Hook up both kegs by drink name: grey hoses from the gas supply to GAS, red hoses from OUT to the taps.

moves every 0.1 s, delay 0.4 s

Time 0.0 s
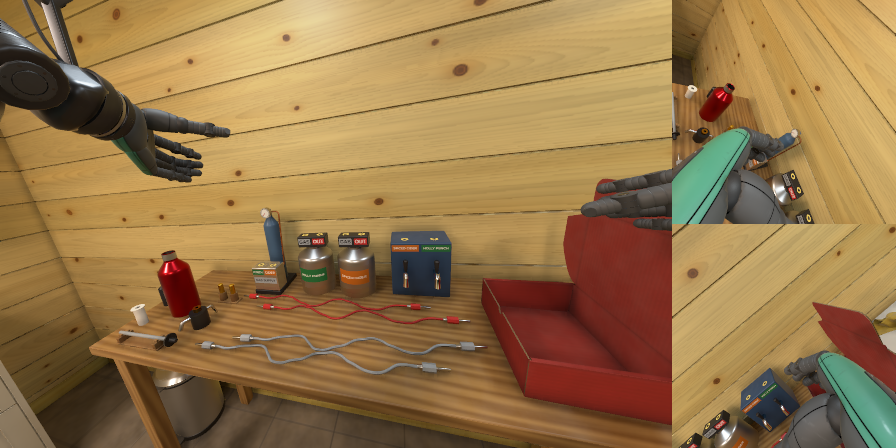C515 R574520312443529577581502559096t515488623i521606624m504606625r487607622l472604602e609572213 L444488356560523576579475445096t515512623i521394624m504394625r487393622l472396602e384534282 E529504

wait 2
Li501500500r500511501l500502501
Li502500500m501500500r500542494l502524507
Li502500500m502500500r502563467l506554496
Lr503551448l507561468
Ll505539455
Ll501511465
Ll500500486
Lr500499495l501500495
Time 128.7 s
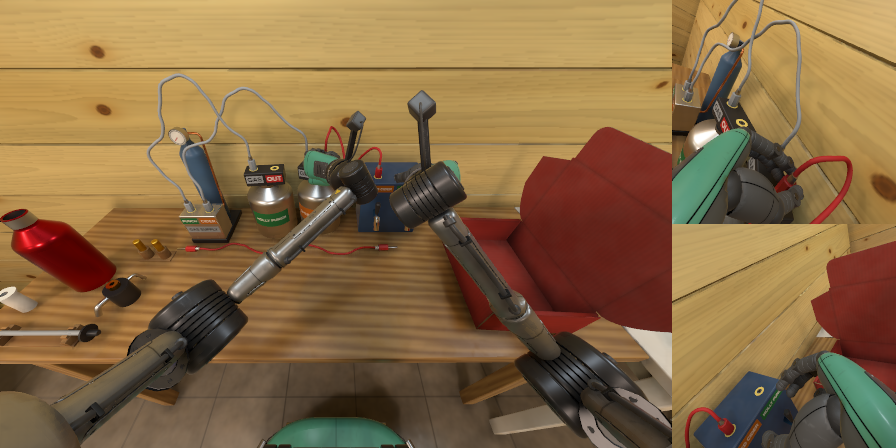C544 R539561349478553582597500526046t515516624i524577625m506578625r490540566l478539560e579591268 L493576388518538591598503479012t522464624i527439627m507437625r490458556l478459551e452583284 E500538

L499504500t496485495i497513496m499506498
L499498500t498493498i498506498m499503499
L499497500t501500500i500499500m501500500
L499497498t501501500m501499500
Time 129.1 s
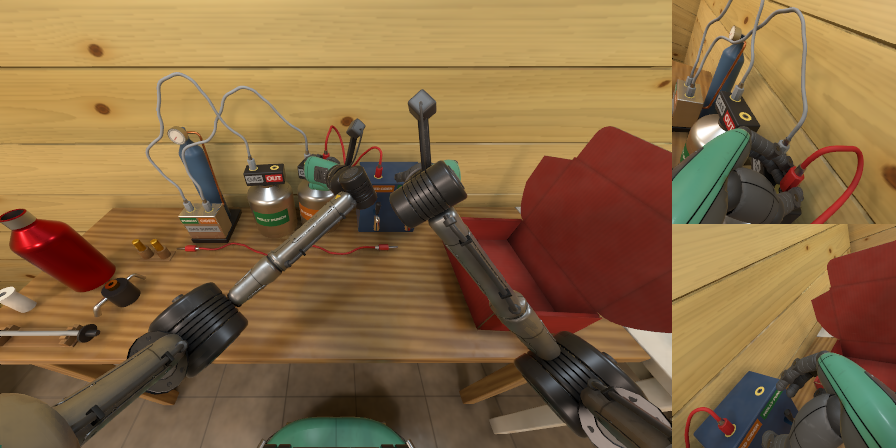C544 R539561349478553582597500526046t515516624i524577625m506578625r490540566l478539560e579591268 L493577387518539590598503479012t521465624i526439627m507438624r490457556l478459551e452583283 E500538

L499495493t500501500i500498500m501498500
L497493487t500501500i500498500m500497500e492503498
L495491478t500502499i500497499m500496499e488506495
L494489473t497509500i499489499m499490501r500502504l500500503
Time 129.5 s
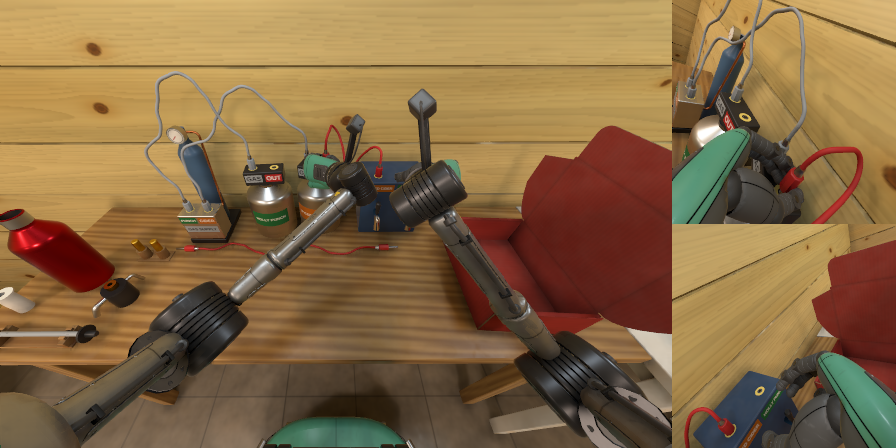C544 R539561349478553582597500526046t515516624i524577625m506578625r490540566l478539560e579591267 L493577386518541590598502479015t522467625i526438627m507437625r490457556l478459551e452583283 E500538

L496490477t495515500i499486499m499485501r500501503l500501503
L497493484m499489501r500502507l501502506
L498496492t497508500i499495499m500495500r500501504
Lt498503500i499499500m500501500r500500504l500500503
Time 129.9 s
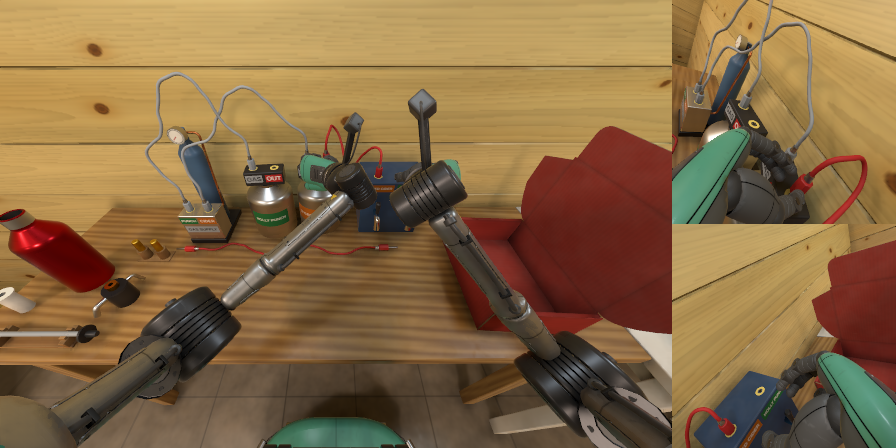C544 R539561349478553582597500526046t515516624i524577625m506578625r490540566l478539560e579591267 L492574380518541590598502479020t521469624i526435626m507434624r490457556l478459551e449585282 E500538

Lr500500502l500500502
Lr500500502l500500502
hold
L501496500r500500502
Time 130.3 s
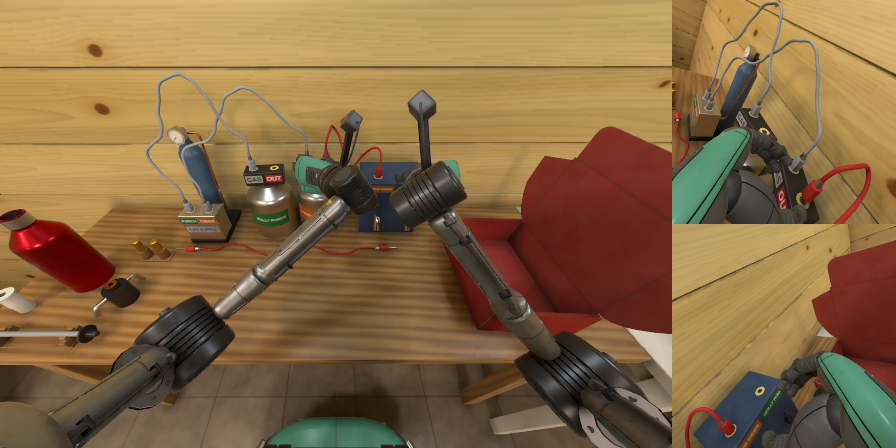C544 R539561349478553582597500526046t515516624i524577625m506578625r490540566l478539560e579591267 L491571374518541590598502479047t516483624i524422625m507422625r490459563l479461557e446587280 E500538

L501492500500500499500r500501501
L500490501500500498500r500501501
L500491501
L500494500
L500497500
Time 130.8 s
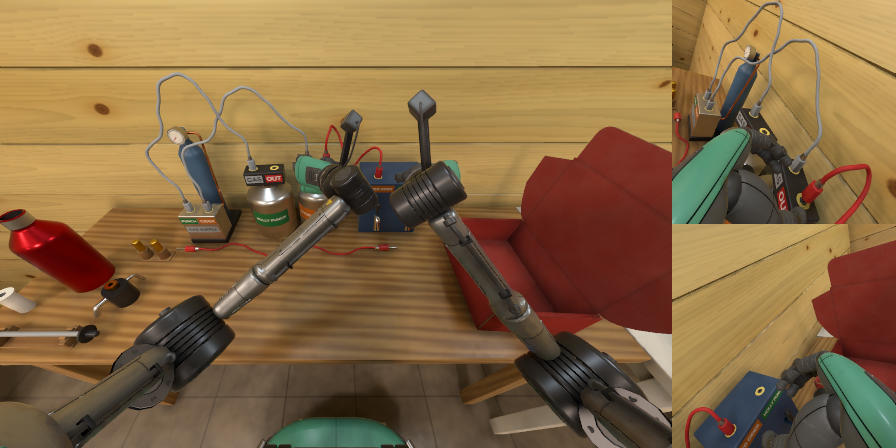C544 R539561349478553582597500526046t515516624i524577625m506578625r490540566l478539560e579591267 L491570375518541590598502479046t516484624i524422626m507423625r490459565l478461559e447587280 E500538

hold
hold
L502501508t499497500i500504500m500503500
L503503517t499492500i500509500m500508500
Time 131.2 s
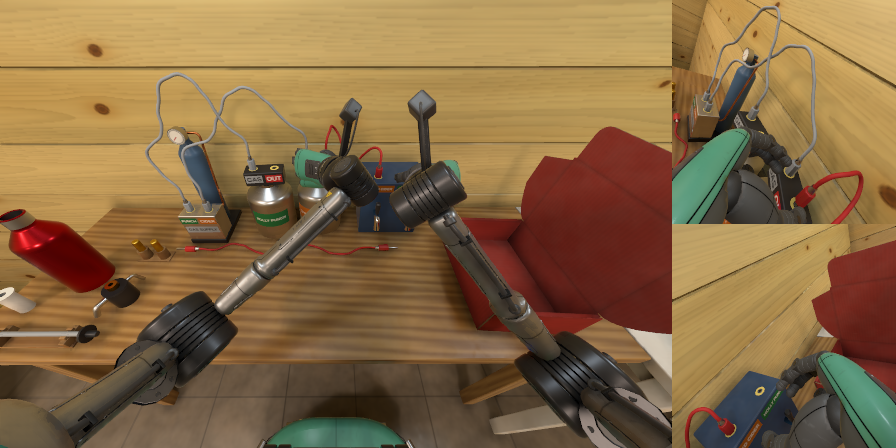C544 R539561349478553582597500526046t515516624i524577625m506578625r490540566l478539560e579591267 L491567375519540590598500479046t516484624i524422626m507423625r490460566l479461559e448586281 E500538

L504504521t500498500i500502500m500501500
L505505521t501492499i500504499m500503499r500500499l500500499e507490508
L505506518t500497500i500505500m500504500r499500500l500501500e505490508
L503506514t500496500i500506500m500505500r500500501e501490508
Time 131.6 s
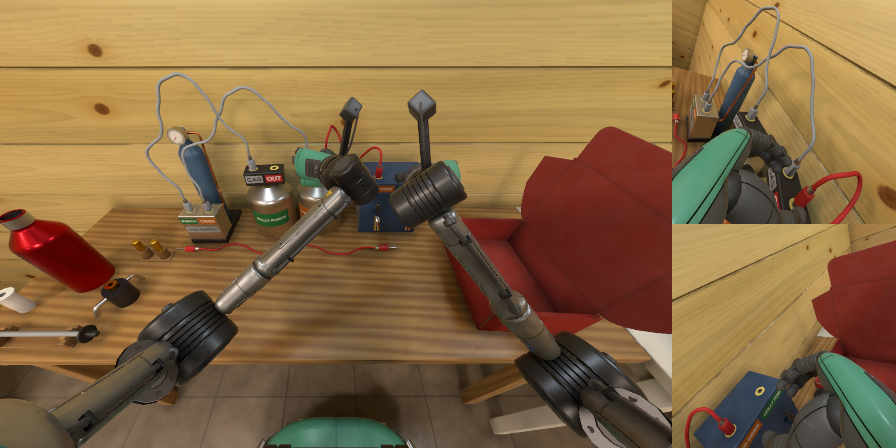C544 R539561349478553582597500526046t515516624i524577625m506578625r490540566l478539560e579591267 L491567377519540590598500479043t515482624i524424626m507425625r490460566l479461559e449584282 E500538

L501503508t500497500m500504500r500500501
L500500503t500496499i500502499r500499500l501500500
Lt500490498i499505499m500504499r500500497l501499498
L500500499t499500500i500501500m499500500r500500499l501500500
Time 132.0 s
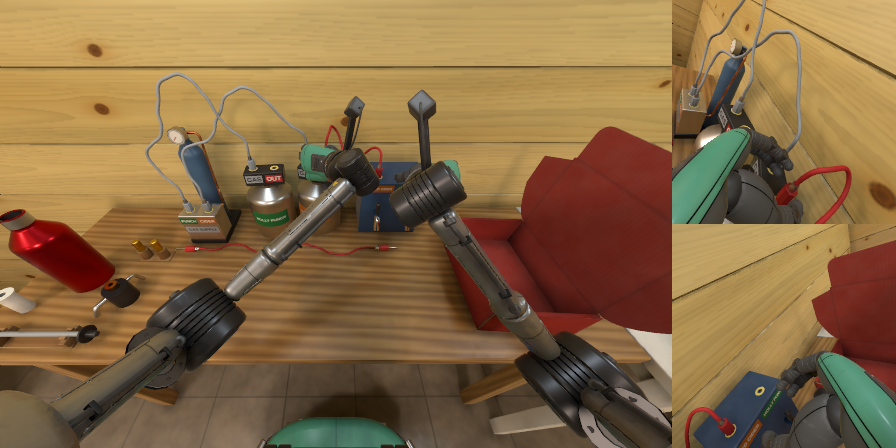C544 R539561349478553582597500526046t515516624i524577625m506578625r490540566l478539560e579591267 L493569385518540590598500480032t515476624i524430625m507429625r490460566l478461559e451581284 E500538

Lt500497500i500503500m500502500r500500499l500500499
Lt500501502i501502501m500503501r500500501l500500501
Lt500498501i500504500r500500501l500500501
Lt500497500i500505500m500504500
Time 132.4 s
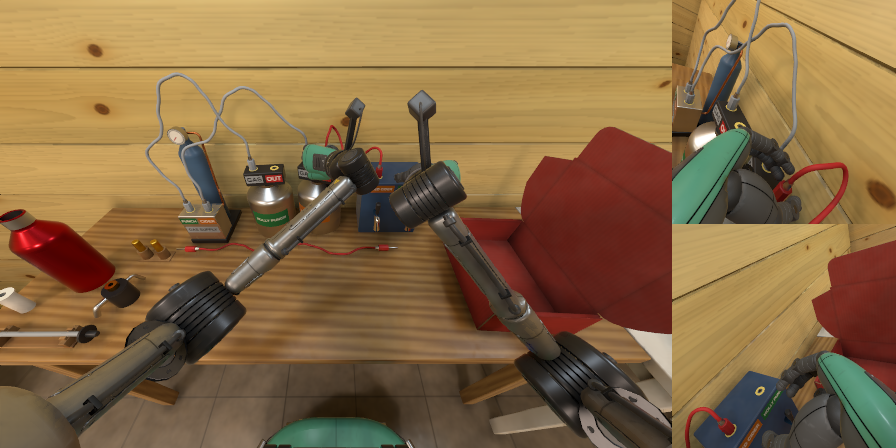C544 R539561349478553582597500526046t515516624i524577625m506578625r490540566l478539560e579591267 L493570387519540590598500480019t515469623i523436625m506434624r490460565l479461558e451580286 E500538

Lt500495500i500506500m500499500
Lt500495500i500505500m500499500
Lt500501500i500505500
Lt500497499i499502499m500502499
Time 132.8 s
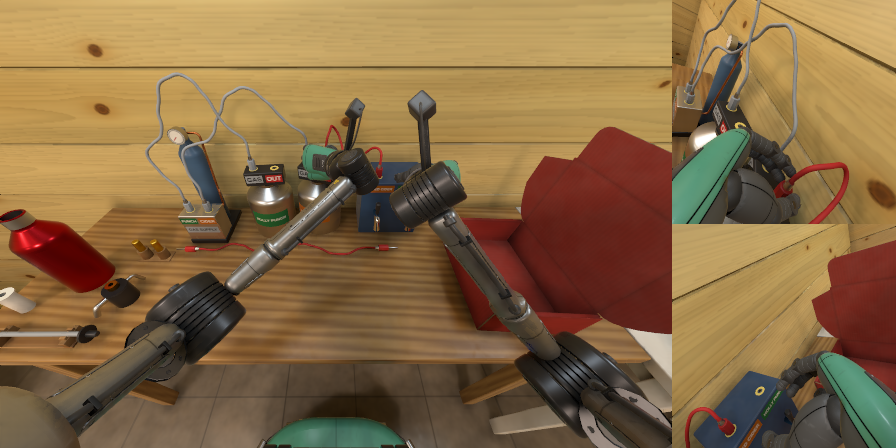C544 R539561349478553582597500526046t515516624i524577625m506578625r490540566l478539560e579591267 L493570387519540590598500480015t515468625i524440625m506437626r490460566l479461559e451580286 E500538

Lt500491497i499504498m500505498r500500498l500500499
Lt501485495i499506497m500507497r500500497l501500497
Lt501484494i499508497m499507497
Lt500486495r500500497l501499497
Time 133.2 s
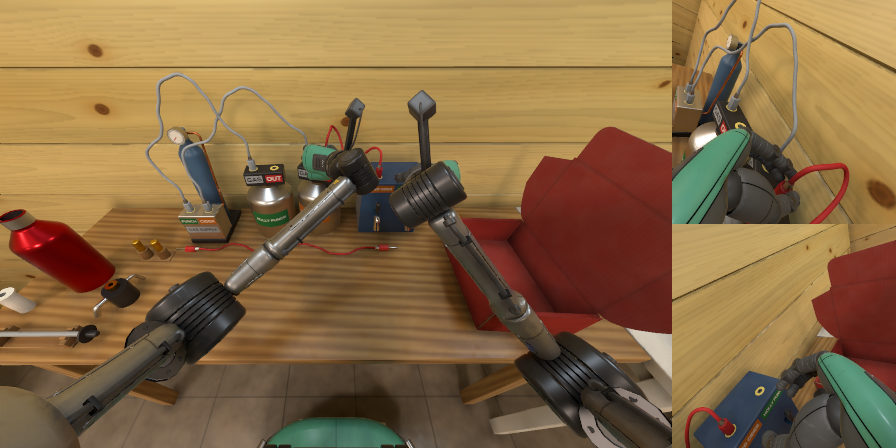C544 R539561349478553582597500526046t515516624i524577625m506578625r490540566l478539560e579591267 L493570387519540590598500479013t515467625i524444626m506436625r490460566l479461559e451580286 E500538

Lm499507498r500500497l501500497
L500501499t500486495l500500498
Lr500500497l500500498
L500505500i498507497m500507497l500500498
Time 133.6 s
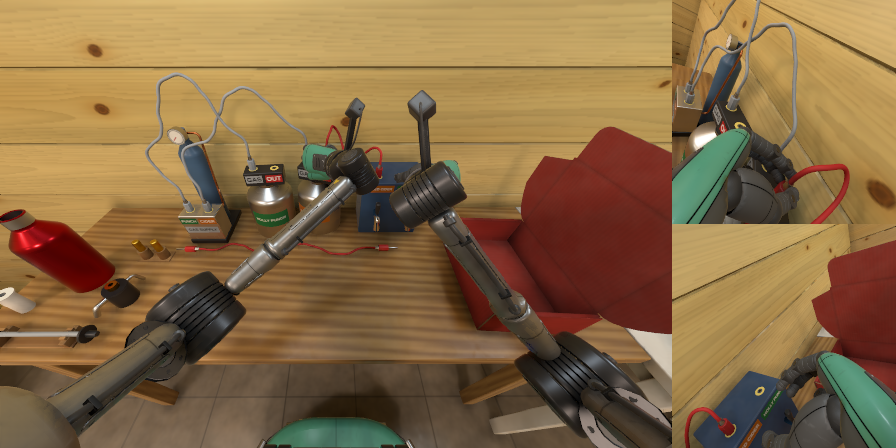C544 R539562349478553582597500526046t515516624i524577625m506578625r490540566l478539560e579591267 L493570387519540590598500479007t517463623i524445625m506438624r490460563l479461556e451580285 E500538

L500510500r500499497l500499498
L500515500499500500500
L500520500
L500523501r500499499l500499499
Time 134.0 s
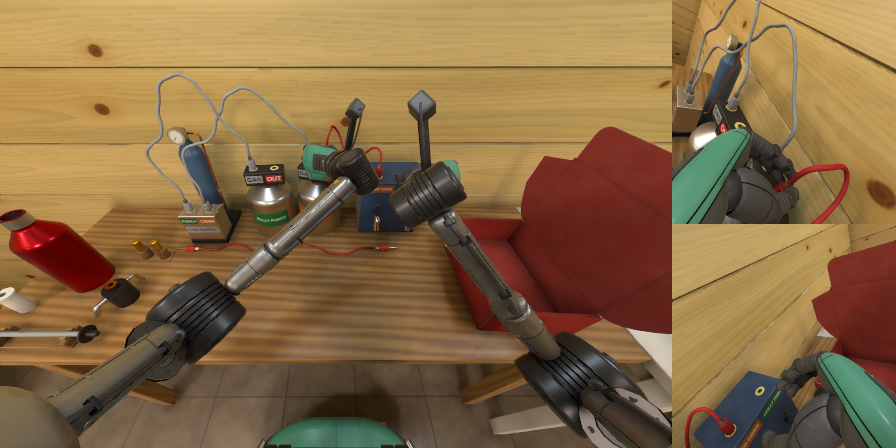C544 R539561349478553582597500526046t515516624i524577625m506578625r490540566l478539560e579591267 L493571387519540590598500479007t517463623i524445625m506438625r490460559l479461553e451580286 E500538

L499525502
L499527502
L500526502r499499499l500499499
L500520501
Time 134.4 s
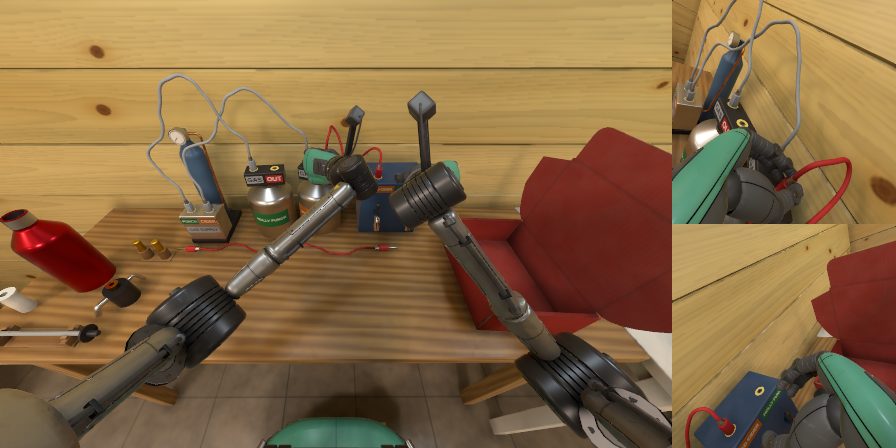C544 R539561349478553582597500526046t515516624i524577625m506578625r490540566l478539560e579591268 L493573387519538590598501479007t524462623i525442625m506437625r490459557l479460552e451581285 E500538

hold
hold
hold
R500502503499498499500 L500508501t496494498i498506498m500504498
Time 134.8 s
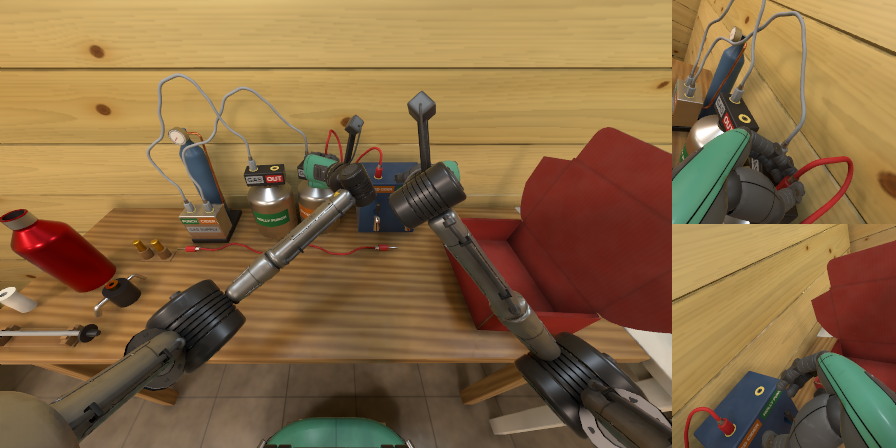C544 R539561349478553582597500526046t515516624i524577625m506578625r490540566l478539560e579592268 L493576388519538591598501479007t526461623i526441626m506437625r490458556l478458551e451582285 E500538

R500504503499497497500 L500499500t500501500i500501500m500501500e499497503
R500508503499495495500 L500497500i500499500m500499500
R499509501498494493500 L500497498t500502500i500498500m500499500
R499511499497493491500 L498495492t500502500i500497500m500498500
R498512499498491490500 L496493485t500503500i500497500m500497500
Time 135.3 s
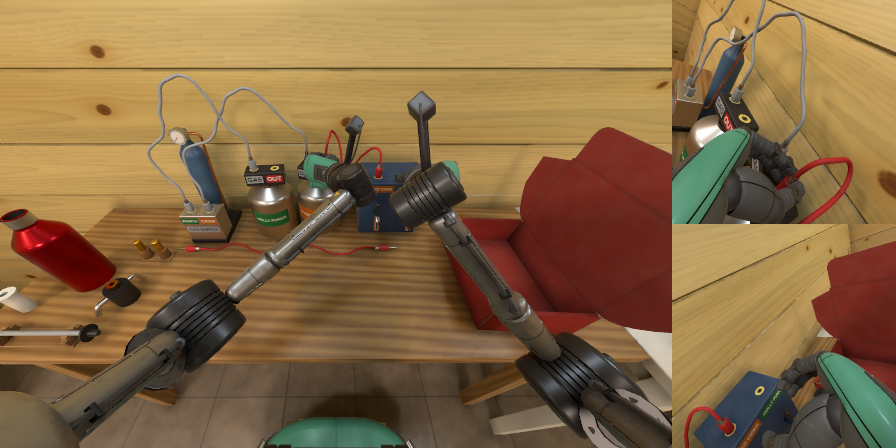C544 R539562349477554581596499528046t515516624i524577625m506578625r490540566l478539560e580591267 L493575387519539590598501479008t526461623i526441626m506436625r490458556l478458551e451582285 E500538

R498514500497491490500 L489490474500501501500t496510501i499489499m500491500r500500503l500501503
R499514501497491490500 L481490467499503504500t493516501i498486499m500487500r500501504
R499514501497491490500 L468499471498505508500t492516501i498487500m500489500r501503505l501502506e458513485
R498514500497490489500 L458507479497508512500t494511500m500495500r500501505l500501503e447510483
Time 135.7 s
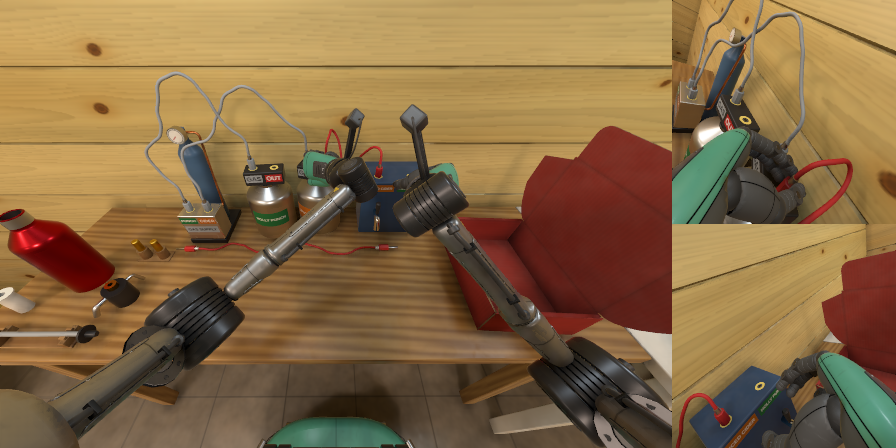C544 R538566349476559577592489536046t515516624i524577625m506578625r490540566l478539560e585591263 L493574385519541589598500479013t526464623i526438626m506434625r490458556l478458551e449583283 E500538

R498514500497491489500e516492495 L453513484496510514500t496506500m500500501r500500504l500500503e442507479
R498514501497491490500 L453515487496510515500m500502500r500499503l500500502e443502475
R498513501498491490500 L454515488497510515500t498501500r500500502e444496473
R498514500498491490500 L454515488497510515500r500500502e444490471
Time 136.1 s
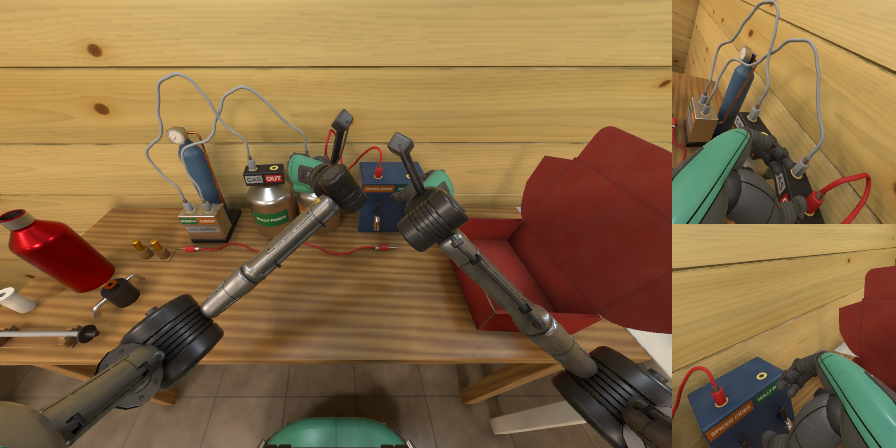C544 R538573349475565572584478549046t515516624i524577625m506578625r490540566l478539560e591589260 L483572373520544587596508474042t519480624i524424625m506421625r490460561l478460555e433588278 E500538

R499514500497491489500 L454515488496510515500l501500501e446485470
R498513501497491489500 L455514489496510515500e449478469
R498513501497490490500 L455515489496510515500e451472467
R498513500497490490500 L454515488496510515500l500501501e454466466
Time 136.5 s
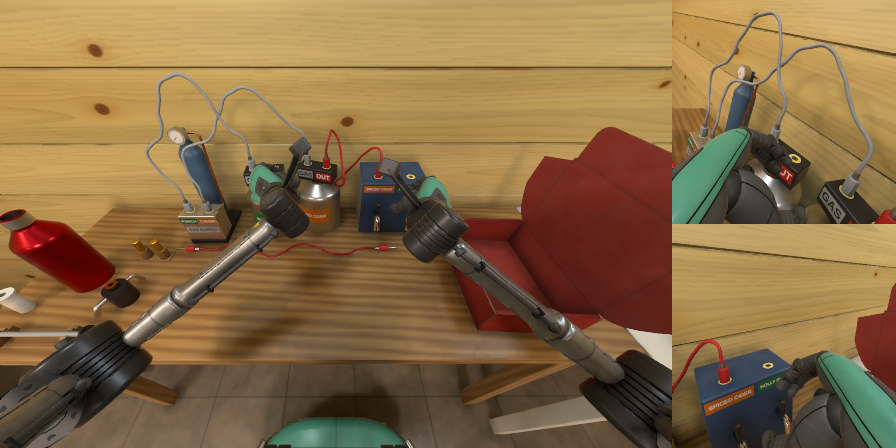C544 R537578349477571566574469560046t515516624i524577625m506578625r490540566l478539560e595587259 L466578368523552582589524461046t516483624i524423626m506423625r490460565l478460558e415588269 E500538

R498514500497491490500 L454515488496510514500e459461467
R498514501497491489500 L455515488496510514500e464456469
R498514501497491489500 L455516489496510515500e470453472
R499515501497491490500 L455516489497510515500e476451474
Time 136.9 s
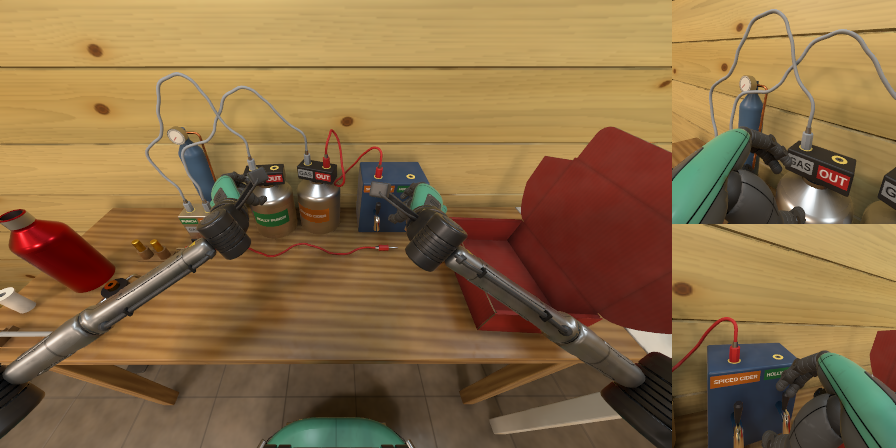C544 R536585349480578559557460572046t515516624i524577625m506578625r490540566l478539560e601583257 L444585362522563575573541445046t515483624i524423626m506423625r490460566l479460559e388576253 E500538

R498516501498491490500 L455515489497510514500
R498516501498491490500 L455515488496509515500
R498518501497491490500 L455515488496509515500
R498519502497491490500 L456516489496510514500
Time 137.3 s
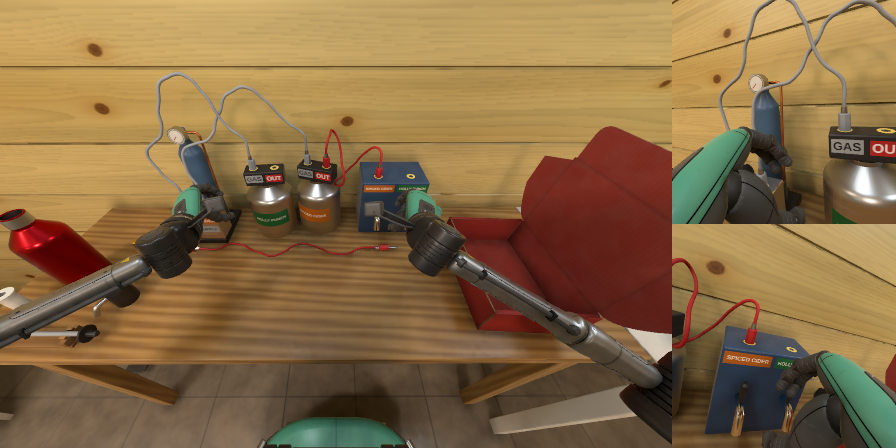C544 R535591349485583554541456580046t515516624i524577625m506578625r490540566l478539560e603581257 L424592356518571568554551432046t515483624i524423626m506423625r490460566l478461559e375556241 E500538

R498522502497491489500 L460519491496510514500
R499524503497491490500 L465524494497510515500
R499525504497492491500 L475530498497509514500
R499524504498493493500 L485534501497508512500
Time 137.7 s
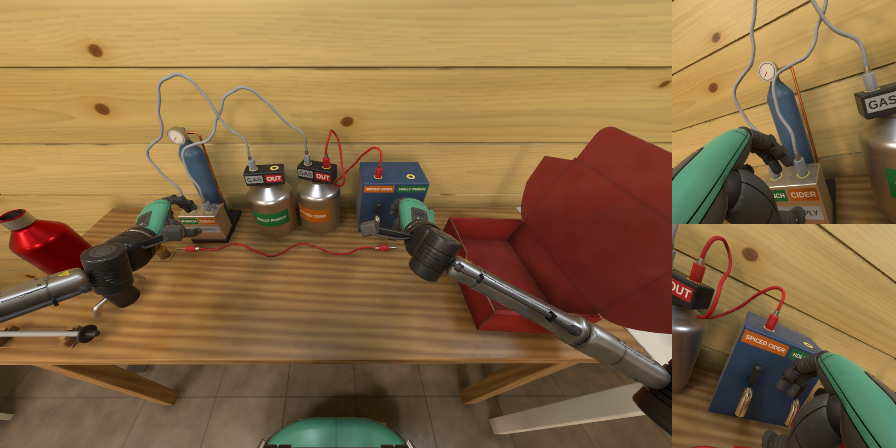C544 R535599349491587549523454586046t515516624i524577625m506578625r490540566l478539560e605580257 L405598351512578562532556424046t515483624i524423626m506423625r490460566l478461559e371538235 E500538

R499520503499495495500 L494529503497506509500
R500514502499497497500 L499520504498504506500
R500507501 L501509503500502503500
hold
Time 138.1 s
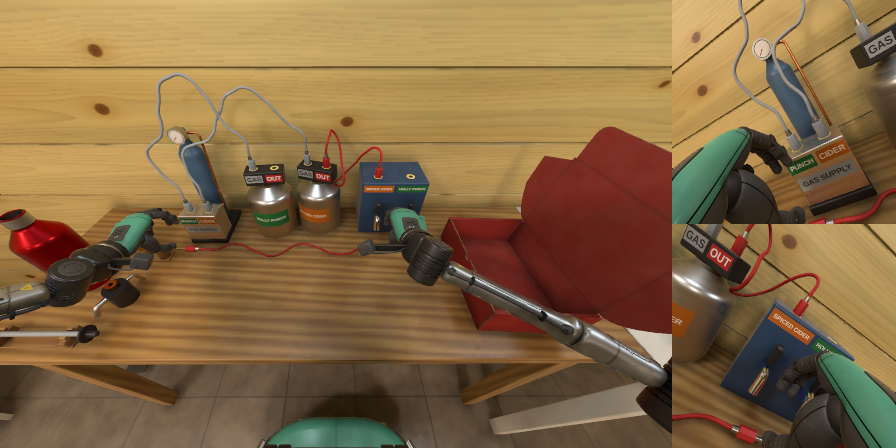C544 R534609351498589545505456589046t515516624i524577625m506578625r490540566l478539560e604580257 L391609349504583556508556417046t515483624i524423626m506423625r490460566l478461559e371540234 E500538

hold
hold
R505505502t500503500i500497500m500498500e503496500 L505505502t500498500i500504499m500502500
R510511505500499499500t500508500i500492500m500492500 L511510505t500492500i500509499m500508500
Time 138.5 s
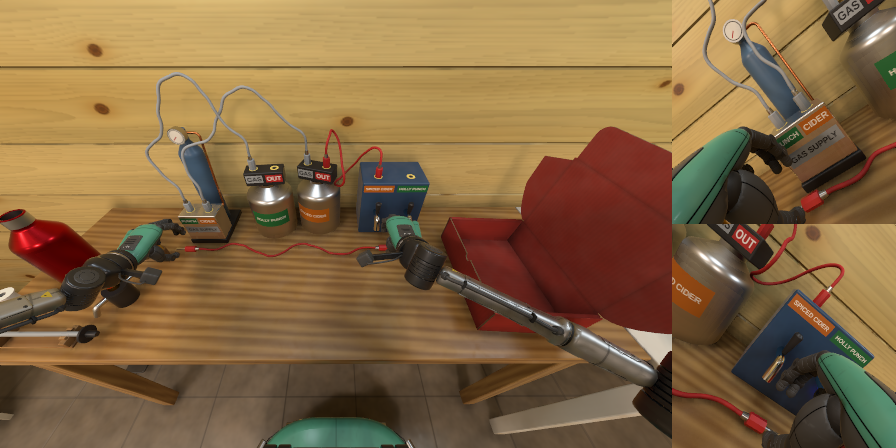C544 R534614352500590544500456590046t515516624i524577625m506578625r490540566l478539560e604580257 L390617350501584554500554416046t515483624i524423626m506423625r490460566l478461559e372545235 E500538

R516516508t499512500i500488500m500488500 L516515507500501500500t500488500i500513500m500512500
R517520508500499500500t499511500i500489500m500488500 L517517508t500489500i500511500m500512500
R514519508t500502500i500499500m500499500 L514517508500501500500t500499500i499500500m500501500
R509516507t501507498i499496499m500497499r500500498l501500498 L510514508t501494499i499503499m500503499r500500499l501500499
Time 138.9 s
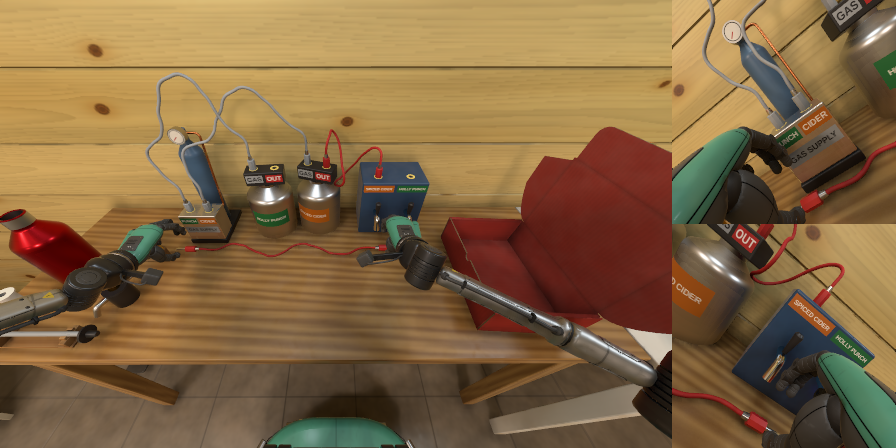C544 R536616352500590544500456590044t516518624i524575625m506577625r490540566l478539560e605579257 L392619351501584554500554416043t515482624i524425625m506424625r490460566l478461559e372548236 E500538

R504513506t500503500i500498500m500497500r500499500l501500500 L505513507t500498500i500502500m500502500r500501500l501500500
R502511505t500504499m500497499r501500500 L503511506r500500501
R501507502t501508498i500495499m500495499r500500498l500501498 L502506504t500499500i500500501m500501500r500500501
Rt500498500i499500500m500500501r500500501l500501500 Lt500493498i499503499m500504498r500499498l500499498
